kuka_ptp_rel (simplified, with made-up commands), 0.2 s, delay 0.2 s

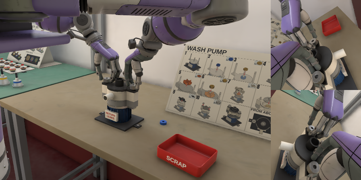R joints 102 42 -108 100 95 -36 -12, 469 -62 157, 0 0 -100, 41 91 0, 31, tips 15 24 124, 24 70 125, 6 70 125, -10 40 66. L joints 95 42 -97 94 104 -47 -34, 469 64 157, 0 0 -100, -21 98 0, 32, tips 15 -23 125, 24 -70 125, 6 -71 125, -10 -40 65. Torso joints 521. Base. Camera -167 -525 416, 77 55 -33, 59 -81 3

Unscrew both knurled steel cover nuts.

R: PTP_REL {A1 -7.02, A2 -0.03, A3 8.64, A4 5.13, A5 -17.80, A6 -13.54, A7 25.45}
R: GRIP(31.4)
L: PTP_REL {A1 -0.64, A2 -5.56, A3 2.15, A4 -9.55, A5 5.00, A6 -12.36, A7 -18.33}
L: GRIP(32.2)
